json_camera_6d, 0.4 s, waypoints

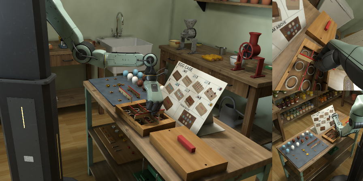R 82 109 1355, -20 81 55, 30 58 -75, 0, tips 20 48 148, 22 66 150, 8 54 76, -14 52 67. Base. Camera 674, 4 -93 -37
{"arm": {"position": [0.082, 0.109, 1.355], "rotation": [0.933, -0.015, 0.359, 0.300, 0.583, -0.755], "gripper": 0.000, "thumb": [0.020, 0.048, 0.148], "index": [0.022, 0.066, 0.150], "middle": [0.008, 0.054, 0.076], "ring": [-0.014, 0.052, 0.067]}, "base": [0.000, 0.000, 0.000]}

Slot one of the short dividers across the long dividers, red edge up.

{"arm": {"position": [0.083, 0.114, 1.356], "rotation": [0.939, -0.006, 0.344, 0.287, 0.565, -0.773], "gripper": 0.000, "thumb": [0.022, 0.061, 0.144], "index": [0.024, 0.053, 0.145], "middle": [0.008, 0.054, 0.076], "ring": [-0.014, 0.051, 0.068]}, "base": [0.000, 0.000, 0.000]}
